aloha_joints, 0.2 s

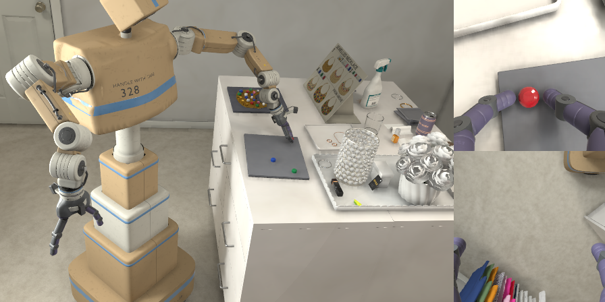R joints -47 138 11 79 -49 38 30, 405 -525 176, 0 0 -100, 0 100 0, 126, tips 0 -74 146, 0 74 147. L joints 75 69 -103 88 -39 -29 -135, 452 567 28, 45 30 -84, 56 -83 0, 28, tips 0 22 146, 0 -22 146. Torso joints 622. Base. Camera 1188 -994 1071, -47 68 -56, 78 62 9
[1.306, 1.207, -1.798, 1.528, -0.688, -0.512, -2.360, 0.22, 0.000, 0.022, 0.146, 0.000, -0.022, 0.146, -0.816, 2.405, 0.197, 1.384, -0.847, 0.662, 0.517, 1.00, 0.000, -0.074, 0.146, 0.000, 0.074, 0.147, 0.622, 0.000, 0.000, 0.000]

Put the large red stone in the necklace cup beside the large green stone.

[1.305, 1.206, -1.799, 1.526, -0.687, -0.512, -2.360, 0.16, 0.000, 0.019, 0.146, 0.000, -0.018, 0.146, -0.816, 2.405, 0.197, 1.384, -0.847, 0.662, 0.517, 1.00, 0.000, -0.074, 0.146, 0.000, 0.074, 0.147, 0.622, 0.000, 0.000, 0.000]
